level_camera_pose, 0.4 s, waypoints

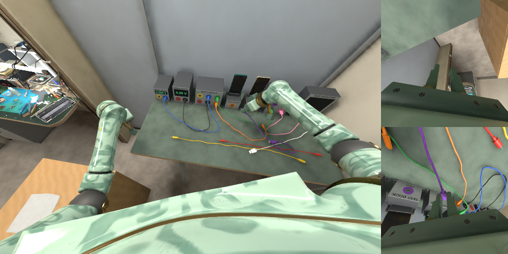R 298 532 462, -23 91 34, -83 0 -56, 12. L -343 529 366, -32 87 38, -75 1 -66, 26. Base. Head -11 57. Camera 654, 0 84 55, 100 0 0
R575633365477591534417500444012 L414632341468587538425501434026 B500500500 E500500

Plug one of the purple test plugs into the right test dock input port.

R588633370495591540401500487000
